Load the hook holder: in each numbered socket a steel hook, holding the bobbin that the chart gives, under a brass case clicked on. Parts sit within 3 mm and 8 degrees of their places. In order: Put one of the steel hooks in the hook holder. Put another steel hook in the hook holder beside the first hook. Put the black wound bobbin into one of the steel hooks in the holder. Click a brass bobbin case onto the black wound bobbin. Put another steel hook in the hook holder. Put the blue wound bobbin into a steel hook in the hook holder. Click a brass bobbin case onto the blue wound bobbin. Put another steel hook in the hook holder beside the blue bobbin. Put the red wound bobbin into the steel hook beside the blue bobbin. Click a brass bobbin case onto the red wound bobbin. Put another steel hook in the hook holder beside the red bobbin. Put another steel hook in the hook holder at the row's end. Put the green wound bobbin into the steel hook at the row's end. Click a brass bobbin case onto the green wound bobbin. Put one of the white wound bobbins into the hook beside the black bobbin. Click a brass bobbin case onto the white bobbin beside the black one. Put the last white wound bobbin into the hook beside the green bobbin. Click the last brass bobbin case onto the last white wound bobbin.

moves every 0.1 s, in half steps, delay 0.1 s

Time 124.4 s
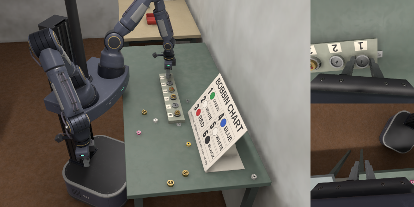C540 R429749451500600500489500599015e400633495 L521780651500600500507500600039e498646657

L499510501
hold
hold
L499502501499500499512
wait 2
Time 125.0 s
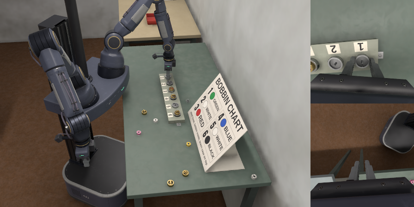C540 R429750451500600500489500599015e400633495 L521781651500600500507500600039e499647657

hold
hold
hold
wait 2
L500474500e480484510
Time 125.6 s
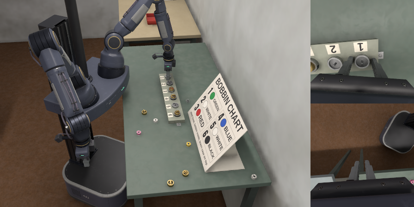C540 R429750451500600500489500599015e400633495 L521781651500600500507500600051e500647657

L503452497500502500500
L529446488500506500500
L560458471500508500490
L589476458500508500500
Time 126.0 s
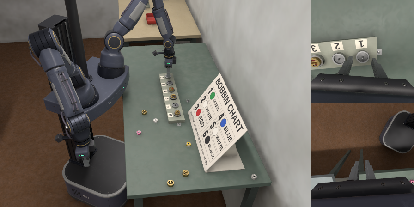C540 R429750451500600500489500599015e400633495 L527772649501600500510500599051e494643658

L600492453500506500500
L608502452500506500500
L606504451500506500500
L608504450500506500500
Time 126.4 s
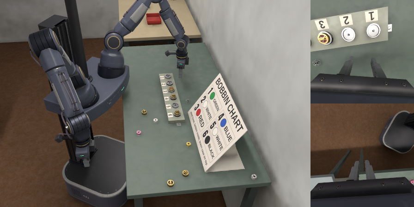C540 R429750451500600500489500599015e400633495 L546772640500600500514500599041e504650653

L606502451499508499500
L606504451499508499500
L605504452500506497500
L596504457501506499500
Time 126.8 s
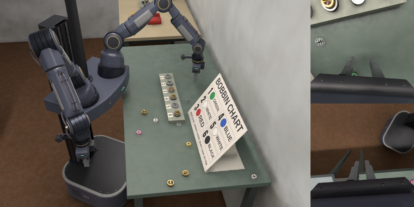C540 R429749451500600500489500599015e400633495 L568773630499600500519501598041e514662646

L586502461500506497500
L564500470499506499500
L544500480
L520500493501502499500
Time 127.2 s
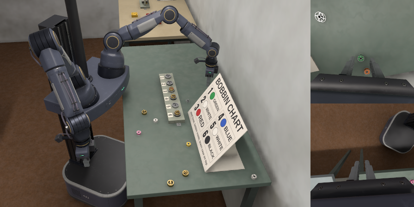C540 R429750451500600500489500599015e399633495 L584773622500600500523501597041e521673640

hold
hold
hold
hold
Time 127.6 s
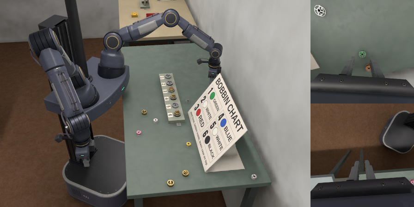C540 R429750451500600500489500599015e399633495 L586773621500600500524500597041e521674639

L500524500
L500546500
L499556501
L500544503
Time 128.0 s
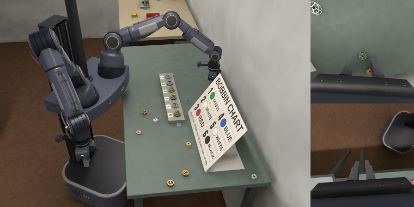C540 R429750451500600500489500599015e400633495 L586781621500600500524500597041e523679639

L499530501
L499518501
hold
hold
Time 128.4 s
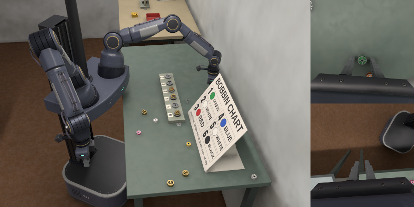C540 R429750451500600500489500599015e399633495 L586786622500600500524500597041e524682638

hold
L497498500499500499460
hold
hold
hold
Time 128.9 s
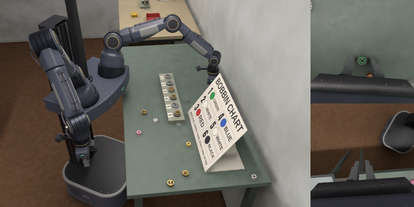C540 R429750451500600500489500599015e399633495 L586785621501600500524500597039e524681639

hold
hold
hold
hold
L499478501
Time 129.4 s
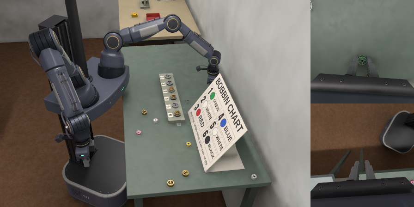C540 R429750451500600500489500599015e400633495 L586785621501600500524500597023e524681639

L497456503500498500500e492476509
L484434506500496500500
L465430515500494503500
L439444528499494501500
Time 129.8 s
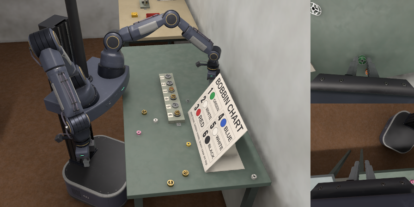C540 R429750451500600500489500599015e400633495 L583774623500600500521500598023e520672642

L417468539500494500500
L404486545500494500500
L402494547501494501500
L402498547500494503500
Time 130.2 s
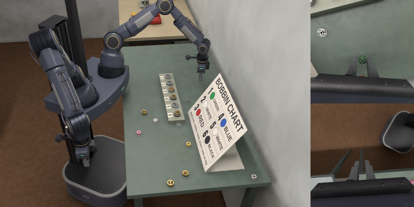C540 R429750451500600500489500599015e400633495 L565770631501600500517500599023e511657648

L400498547499494501500
L401498545500494500500
L401500545500494500500
L403500544500494500500
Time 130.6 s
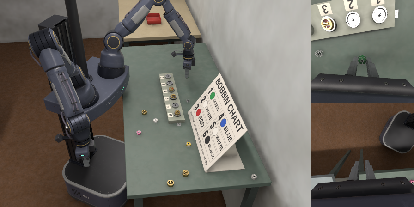C540 R429750451500600500489500599015e400633495 L545770640501600500513500599023e501647654

L404500545500494500500
L411500542501494501500
L420498536500494503500
L440498529499494501500
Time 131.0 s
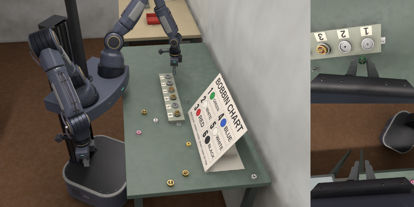C540 R429750451500600500489500599015e400633495 L525770649500600500508500600023e493641658

L459500520500496500500
L478500511
hold
hold
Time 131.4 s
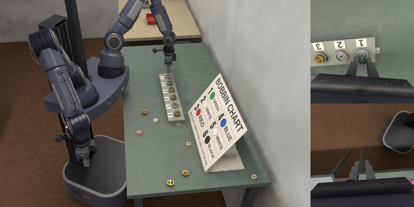C540 R429750451500600500489500599015e400633495 L522770651500600500507500600023e490640659

hold
L497510500
L497522500
L499526501
L500522503
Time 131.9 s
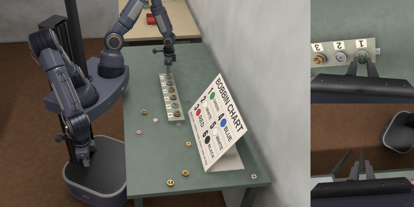C540 R429750451500600500489500599015e400633495 L521773651500600500507500600023e493642658

L497518503
L499516501
L499514501
L500512500
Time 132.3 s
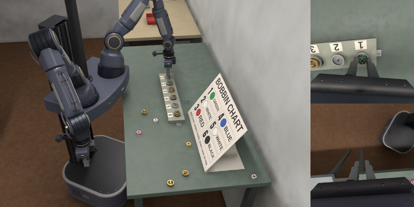C540 R429750451500600500489500599015e400633495 L521777651500600500507500600023e496645658

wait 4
L499500501500500500512
hold
hold
hold
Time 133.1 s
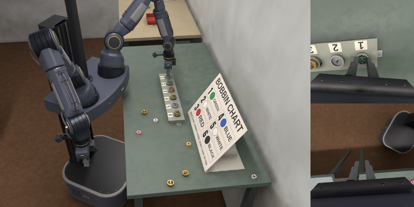C540 R429750451500600500489500599015e400633495 L522778651500600500507500600023e497645658

hold
hold
hold
hold
L497478500500506500500
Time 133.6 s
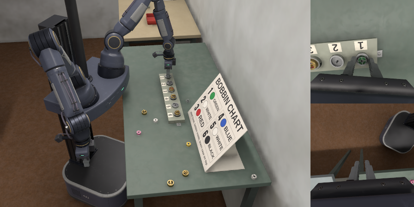C540 R429750451500600500489500599015e400633495 L522778651500600500507500600035e497645658

L495458497500512500500e461474513
L485456471500520500500
L471472440500524500487
L461488414500526500500
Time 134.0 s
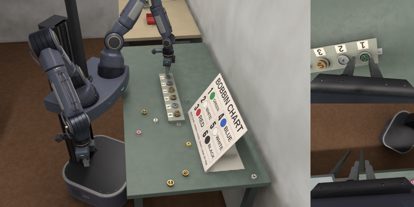C540 R429749451500600500489500599015e399633495 L519771645500600500519500598035e491640657

L456496405500526500500
L452502401500528500500
L453502402500526500500
L452502401499526501500
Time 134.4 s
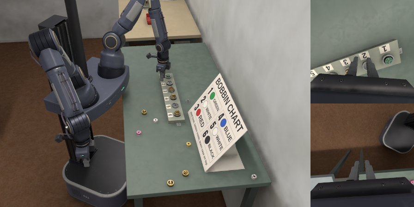C540 R429750451500600500489500599015e400633495 L510771625500600501537499593022e493638642

L453502402499526501500
L455502404497526500500
L455502404499526499500
L453502402500526500500
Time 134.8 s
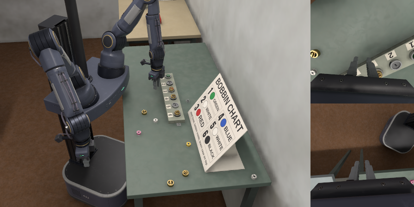C540 R429750451500600500489500599015e400633495 L500772605500600500554500584022e493637624

L453502402500526500500
L455502404499526501500
L455502404499526501500
L458502411499526501500
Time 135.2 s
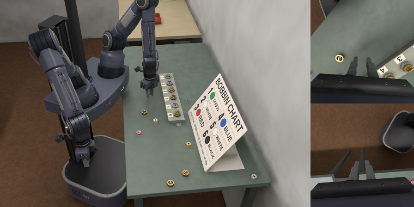C540 R429750451500600500489500599015e400633495 L491772585500600501568500573022e489638607

L463502423499526499500e491512454
L471500443499524499500e496512469
L480500462499518501500e498508480
L491500481499510501500e499504490
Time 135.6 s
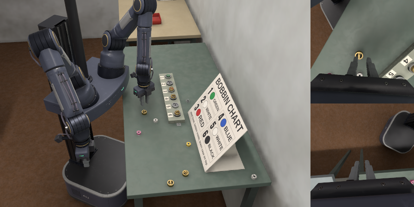C540 R429750451500600500489500599015e400633495 L485772572500600500579500561022e488640600

Le502502496
hold
hold
hold
hold
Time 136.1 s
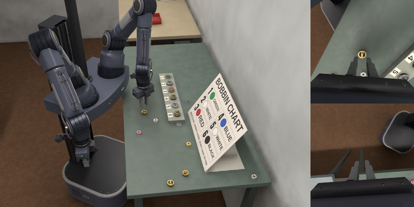C540 R429750451500600500489500599015e400633495 L485773571500600500580500560022e488641599

hold
L501498504
hold
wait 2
L497518500500496500500
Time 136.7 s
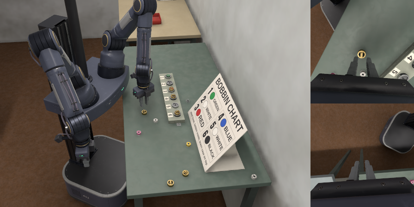C540 R429750451500600500489500599015e400633495 L485772571500600500580500560022e488641600

L499538499500492500500
L499546499
L500540500
L497530503
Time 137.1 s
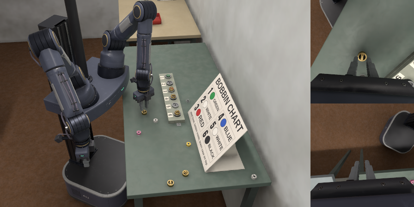C540 R429750451500600500489500599015e400633495 L485781571500600500578500562022e488646591

L499520501
hold
hold
hold
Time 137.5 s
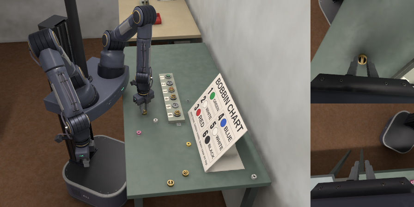C540 R429750451500600500489500599015e400633495 L485783571500600500578500562022e487648588

L498500504500500500478
hold
hold
hold
hold
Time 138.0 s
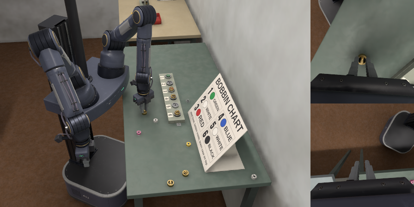C540 R429750451500600500489500599015e400633495 L485783571500600500578500562004e487648588

hold
hold
hold
L500476500497506497500
L501450504495512497500
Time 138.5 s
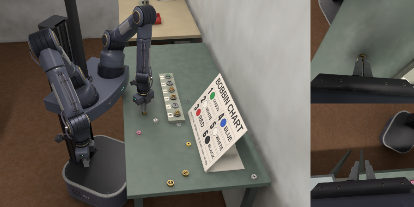C540 R429750451500600500489500599015e400633495 L485782571501600500579500561003e487647589

L509432522493516495500
L520430544493518495500
L531448571492522494500
L540474593490524495500
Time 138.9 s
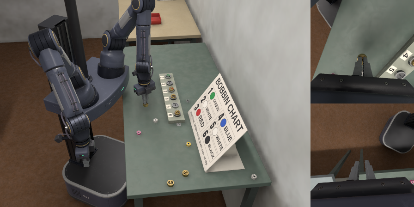C540 R429750451500600500489499599015e400633495 L489769578504600494586500550003e486636607

L546492606490522495500
L546498606490522495500
L541500597493520495500
L537500593493518495500
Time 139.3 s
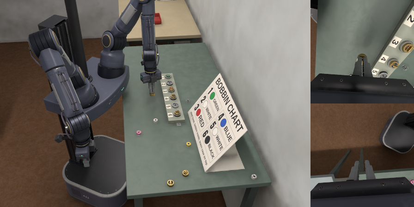C540 R429750451500600501489499599015e400633495 L498768599505599486593500536003e490635628

L536500583493516498500e508514624
L534500580493516498500e498518627
L534500577493516498500e489520623
L531498577493516498500e479520612
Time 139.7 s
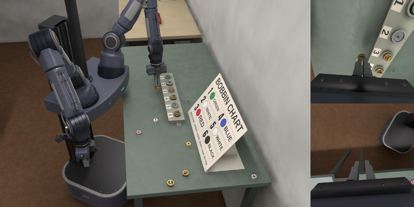C540 R429749451500600500489500599015e399633495 L505768615505598481597500525003e490638653

L532500578493516498500e472522600
L533500583493518498500e467522589
L536500591492520497500e461526586
L541500600490522498500e460530587
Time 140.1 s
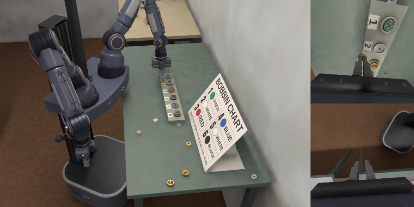C540 R429750451500600500489500599015e400633495 L513768632503597475599500513003e484643672

L540500599489522499500e463536579
L536500591489522499500
L526500571490520498500
L517500549493516498500
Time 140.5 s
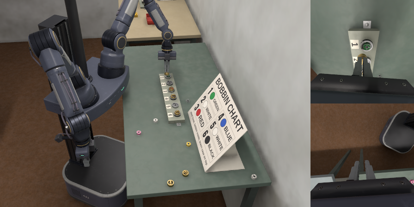C540 R429749451500600500489500599015e400633495 L520768650499594467600500498003e477650686

L508500527497510500500
L502500509500504500500
hold
hold
